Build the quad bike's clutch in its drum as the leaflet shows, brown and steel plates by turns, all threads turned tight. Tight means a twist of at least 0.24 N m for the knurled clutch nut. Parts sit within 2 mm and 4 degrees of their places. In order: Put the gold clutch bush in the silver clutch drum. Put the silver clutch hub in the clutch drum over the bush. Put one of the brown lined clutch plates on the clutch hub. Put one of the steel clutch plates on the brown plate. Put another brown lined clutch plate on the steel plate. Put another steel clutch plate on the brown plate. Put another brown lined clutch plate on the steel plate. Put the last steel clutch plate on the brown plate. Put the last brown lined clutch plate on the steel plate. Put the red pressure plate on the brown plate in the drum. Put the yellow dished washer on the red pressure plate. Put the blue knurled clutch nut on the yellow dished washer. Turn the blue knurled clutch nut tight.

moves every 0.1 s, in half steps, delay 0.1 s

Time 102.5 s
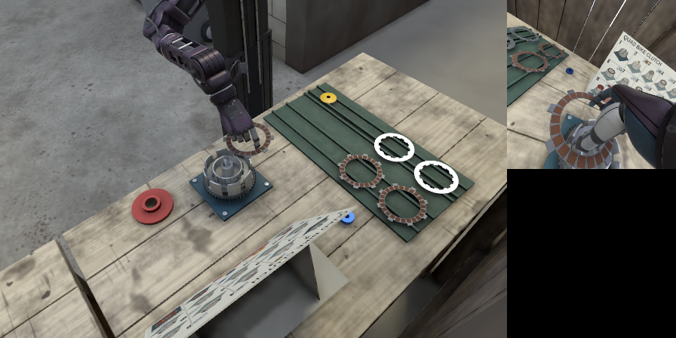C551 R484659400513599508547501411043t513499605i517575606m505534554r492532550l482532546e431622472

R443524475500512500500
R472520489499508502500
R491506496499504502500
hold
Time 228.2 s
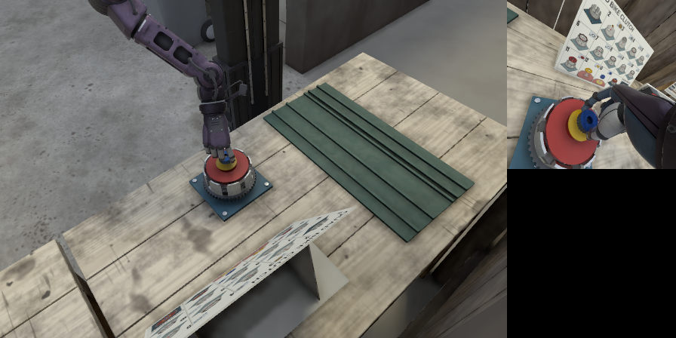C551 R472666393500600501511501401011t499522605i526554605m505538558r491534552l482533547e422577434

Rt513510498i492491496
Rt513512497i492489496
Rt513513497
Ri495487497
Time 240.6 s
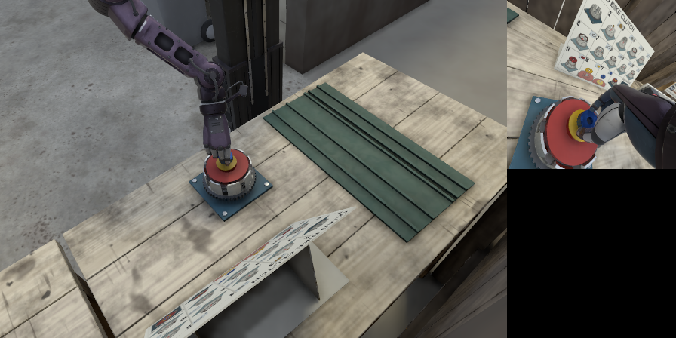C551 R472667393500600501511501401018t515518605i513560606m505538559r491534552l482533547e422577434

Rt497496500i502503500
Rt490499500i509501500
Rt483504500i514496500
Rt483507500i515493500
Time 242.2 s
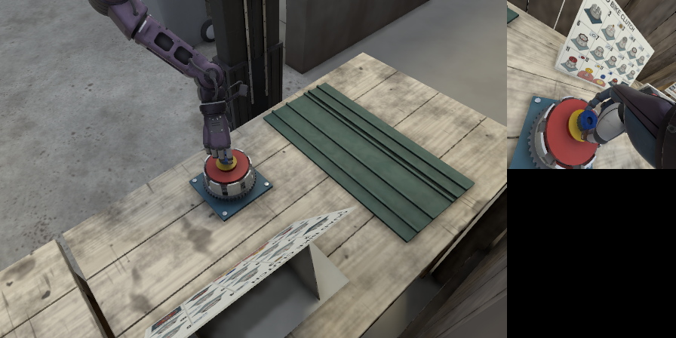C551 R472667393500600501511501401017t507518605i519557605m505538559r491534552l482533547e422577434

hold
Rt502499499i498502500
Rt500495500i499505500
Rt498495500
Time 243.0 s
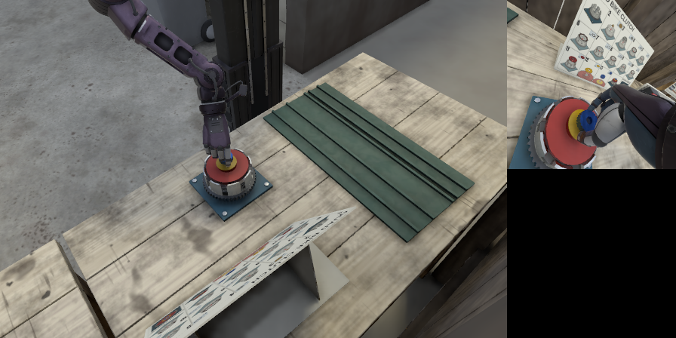C551 R472667393500600501511501401024t508513605i518563606m505538559r491534552l482533547e422577434

Rt496510500i504491499
Rt506513500i496488498
Rt510514499i492486497
Rt512510499i494490497
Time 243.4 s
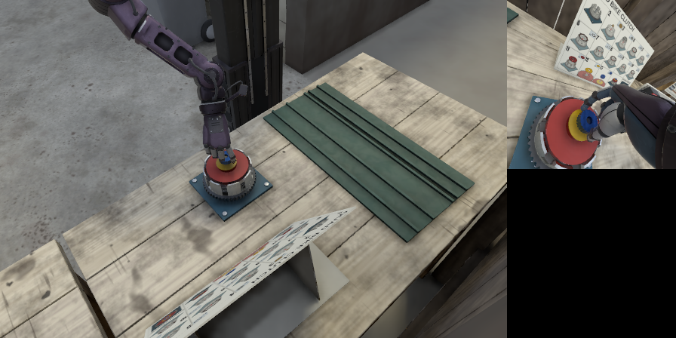C551 R472667394500600501511501401011t497522605i528553605m505538559r491534552l482533547e422577434

Ri494491497
Rt512510499i493491496
Rt512511498i492491496
Rt513511497i492491496
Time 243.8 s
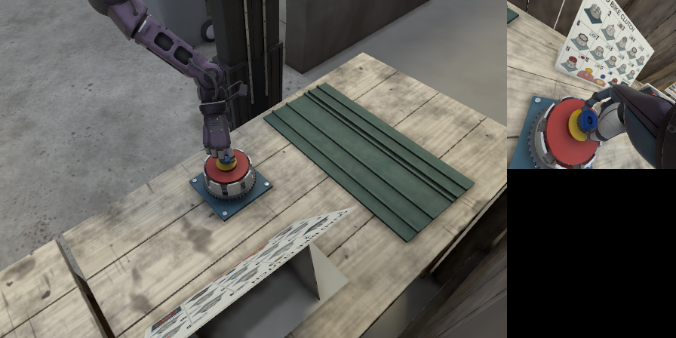C551 R472667394500600501511501401012t500520605i526553605m505538559r491534552l482533547e422577434

Rt513512497i493490496
Rt512514497i494489497
Rt510515497i494488497
Rt508515496
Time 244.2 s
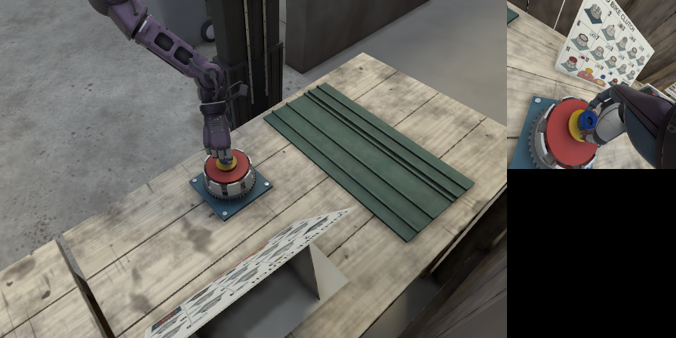C551 R472667393500600501511501401018t510517605i518557605m505538559r491534552l482533547e422577434

Rt502500499i496501500
Rt500496500i499504500
Rt498495500i499505500
Rt494497500i503503500
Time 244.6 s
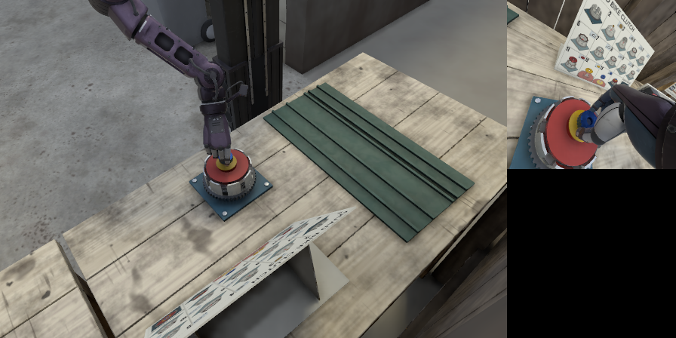C551 R472667393500600501511501401020t516516605i512560606m505538559r491534552l482533547e422577434

Rt488500500i510500500
Rt484504500i516496500
Rt484507500i515493500
Rt492509500i507492499
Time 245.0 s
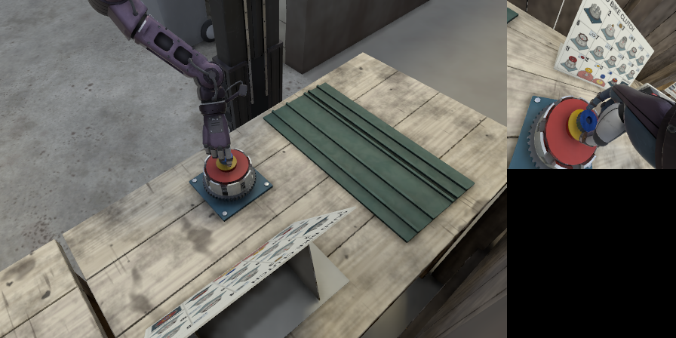C551 R472667393500600501511501401023t504514605i522562606m505538559r491534552l482533547e422577434

Rt502512499i498489498
Rt509515499i493486497
Rt512511500i493489498
Rt512509500
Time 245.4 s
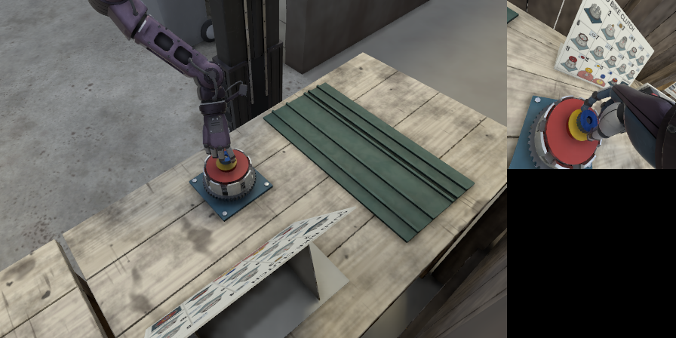C551 R472667394500600501511501401010t497523605i527553605m505538559r491534552l482533547e422577434

Rt512509499i493491496
Rt512510498i493491496
Rt513511498i493491496
Rt513512497i493490496
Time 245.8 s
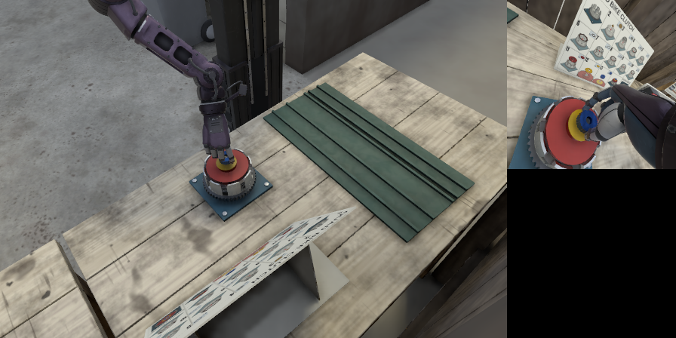C551 R472667393500600501511501401014t501520605i524555605m505538559r491534552l482533547e422577434

Rt512513497i493489497
Rt512514496i494488496
Ri496487497
Rt505500500i497501500
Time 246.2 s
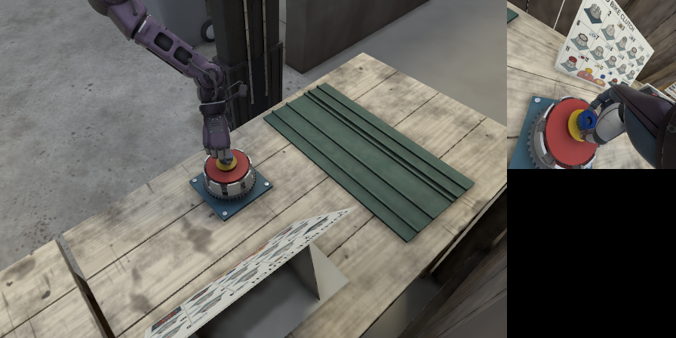C551 R472667393500600501511501401018t510518605i515558606m505538559r491534552l482533547e422577434

Rt502498500i498503500
Rt502496500i499505500
Rt499496500i501503500
R502500501t492498500i507501500
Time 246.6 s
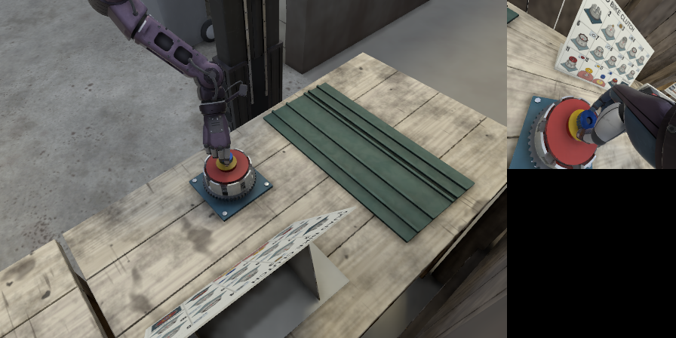C551 R472667394500600501511501401022t514515605i512562606m505538559r491534552l482533547e422577434

Rt485502500i514497500
Rt483507500i516494500
Rt489509499i511492499
Rt498511500i502490499
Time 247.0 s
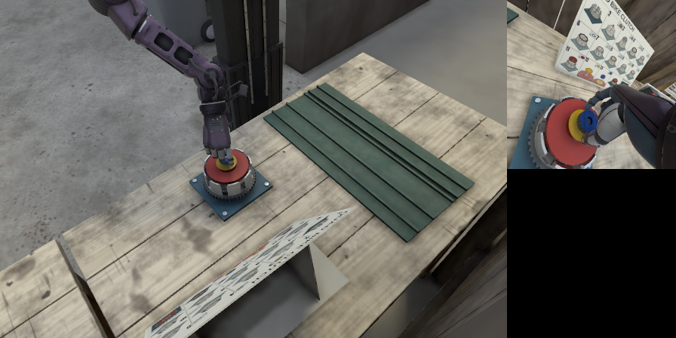C551 R472667393500600501511501401022t500515605i525561606m505538559r491534552l482533547e422577434

Rt507513499i495487497
Rt510514499i492487497
Rt512510499i494491497
Ri493491497
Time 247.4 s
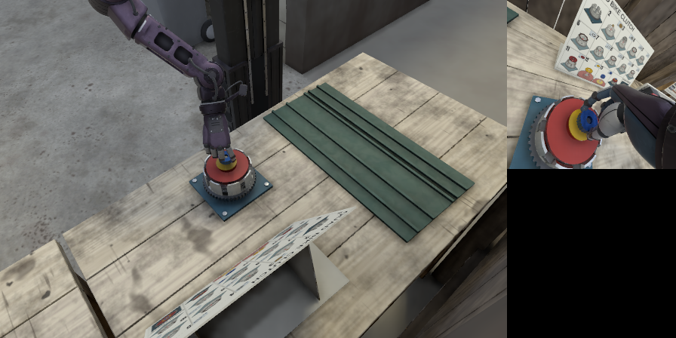C551 R472667394500600501511501401009t497523605i528552605m505538559r491534552l482533547e422577434

Rt512509499i493491497
Rt512510498i492491496
Rt513511497i493491496
Rt513512497i493490496
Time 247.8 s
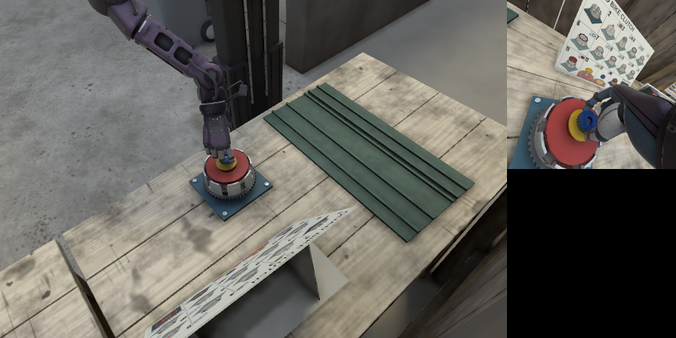C551 R472667393500600501511501401013t502520605i523554606m505538559r491534552l482533547e422577434

Rt512513497i493489497
Rt511514497
hold
Rt503499499i498502500
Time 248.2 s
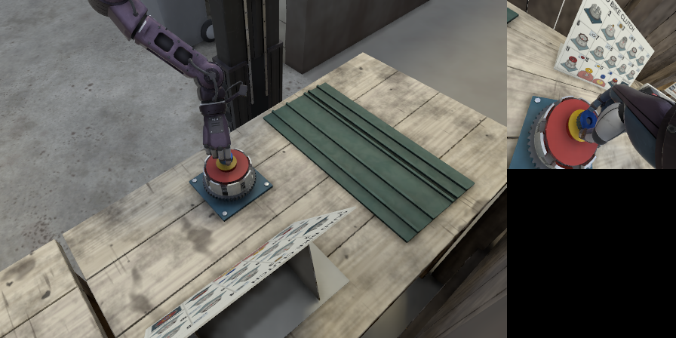C551 R472667393500600501511501401018t512518605i514558606m505538559r491534552l482533547e422578433

Rt501496499i498505500
Rt500495500
Rt495497500i504503500
Rt488500500i512499500
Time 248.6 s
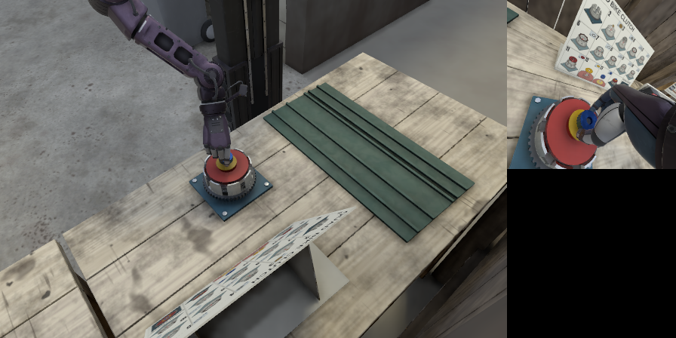C551 R472667394500600501511501401023t514515604i512563606m505538559r491534552l482533547e422577433

Rt483505500i516495500
Rt485507500i514493500
Rt494510500i506491499
Rt504513500i497488498
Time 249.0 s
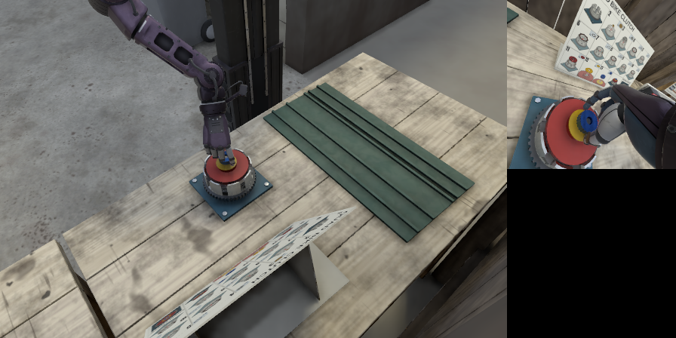C551 R472667393500600501511501401019t497516605i528559606m505538559r491534552l482533547e422577434

Rt510515499i492486497
R502500501t512510500
Ri494491497
Rt512509499i494491497
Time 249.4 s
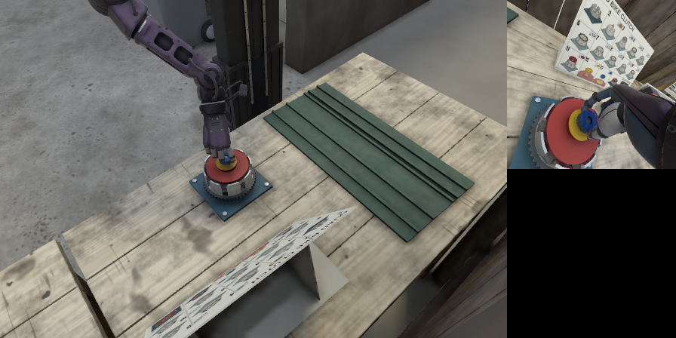C551 R472667394500600501511501401009t498523605i527552605m505538559r491534552l482533547e422577434

Rt512509498i493491496
Rt513510497i492491496
Rt513511497i492491496
Rt513512497i493490496
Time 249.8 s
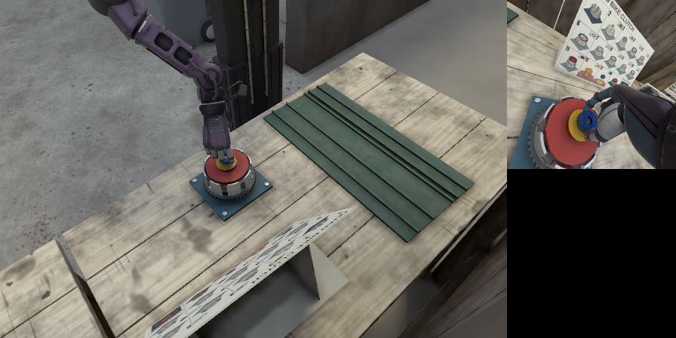C551 R472667393500600501511501401014t503520605i522555605m505538559r491534552l482533547e422577434

Rt511513497i494489497
Rt510514497
Rt504500499i497501500
Rt503497499i499503500
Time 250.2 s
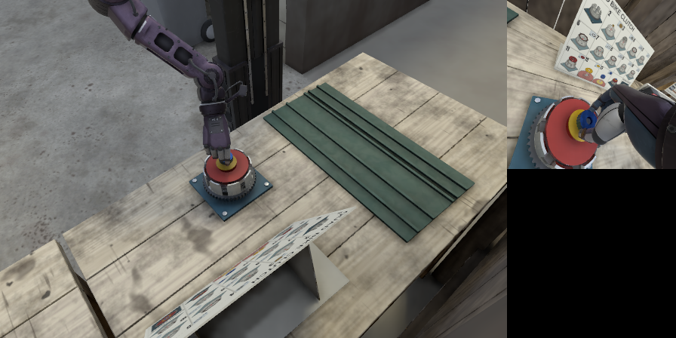C551 R472667393500600501511501401018t512518605i513559605m505538559r491534552l482533547e422578433

Rt501495500i499505500
Rt498496500i502503500
Rt490499500i508501500
Rt484504500i515496500
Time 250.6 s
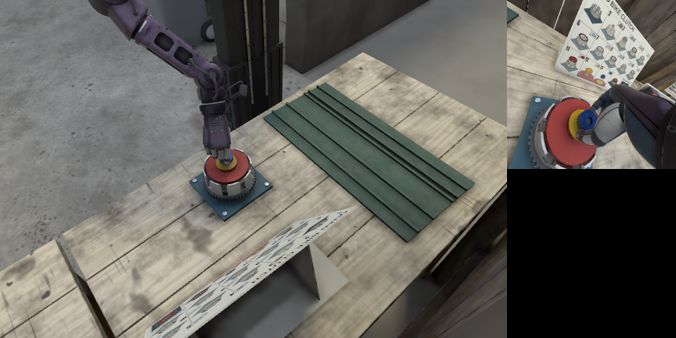C551 R472667394500600501511501401024t514514604i512563605m505538559r491534552l482533547e422578433

Rt483507500i515493500
Rt490508500i509492500
Rt500511500i500490499
Rt508514499i494487497
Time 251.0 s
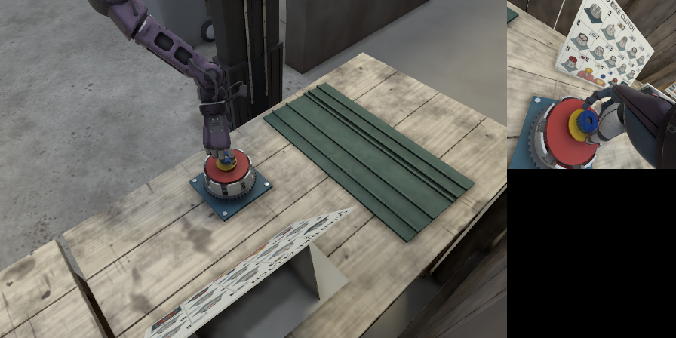C551 R472667393500600501511501401016t496518605i529557606m505538559r491534552l482533547e422578433

Rt510514499i492487496
Rt512509500i494490497
Rt512508499i494491497
Rt513508499i494491497
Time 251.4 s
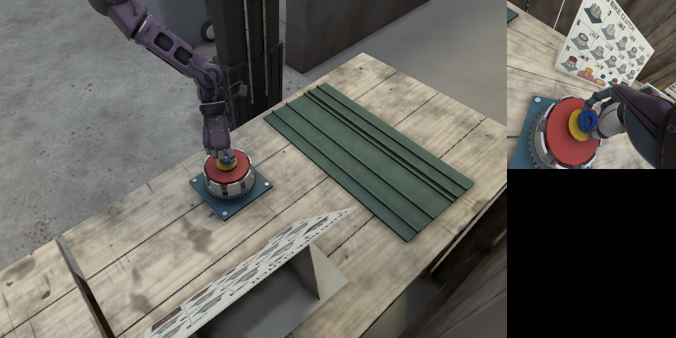C551 R472667394500600501511501401009t498523605i526553605m505538559r491534552l482533547e422578433

Rt513509498i493491496
Rt513510497i492491496
Rt513512497i492490496
Rt512513497i493489497
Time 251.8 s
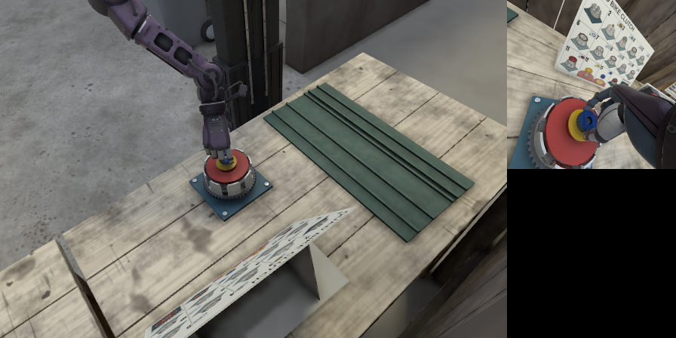C551 R472667393500600501511501401015t504519605i521556605m505538559r491534552l482533547e422578434

Rt511514497
Ri498487497
Rt504498500i498502500
Rt502495500i498504500
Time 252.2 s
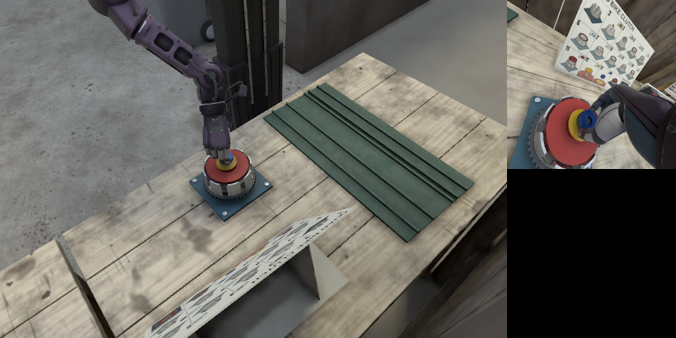C551 R472667393500600501511501401018t513518605i513559606m505538559r491534552l482533547e422578433

Rt500495500i500504500
Rt493497500i506502500
Rt486501500i513498500
Rt483506500i516494500
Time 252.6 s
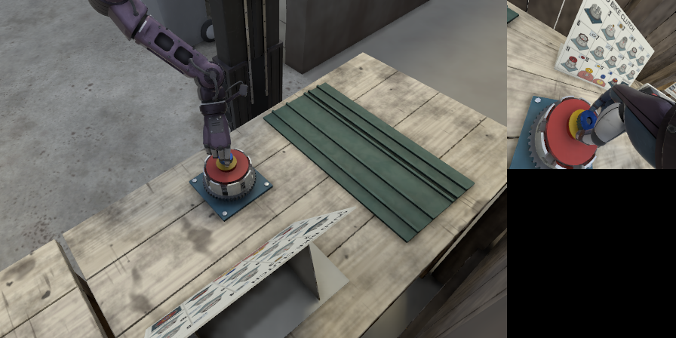C551 R472667394500600501511501401025t513513605i513563606m505538559r491534552l482533547e422578433

Rt487508499i512493499
Rt497510499i504491499
Rt505513499i496488498
Rt509514499i492486497
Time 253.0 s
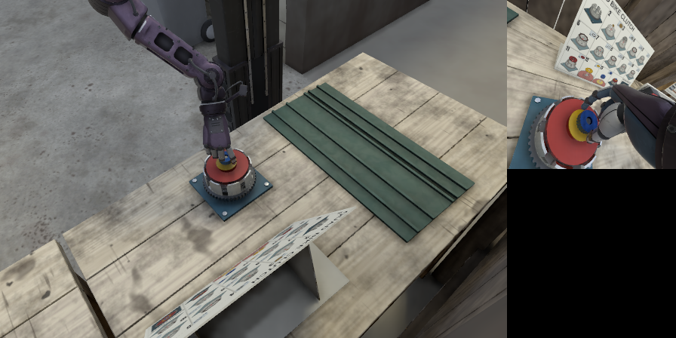C551 R472667393500600501511501401014t496520605i529556605m505538559r491534552l482533547e422578433

R502500501t511509500i493490497
Rt511509500
Rt512509499i494491497
Rt512509498i493491496
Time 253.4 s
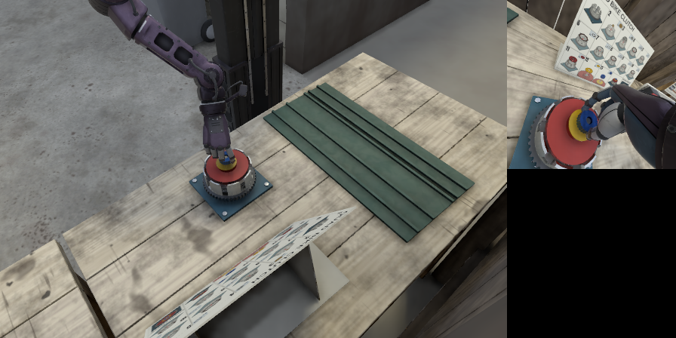C551 R472667394500600501511501401011t499522605i526553605m505538559r491534552l482533547e422578433

Rt513510497i492491496
Rt513511497i492490496
Rt513512497i493489496
Rt512514497i495488497
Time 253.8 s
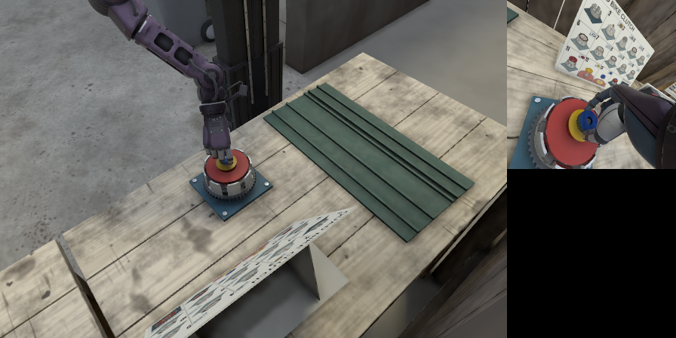C551 R472667393500600501511501401016t505519604i520557605m505538559r491534552l482533547e422578433

Ri497487497
Rt504500500i497501500
Rt502496500i498503500
Rt501495500i498504500
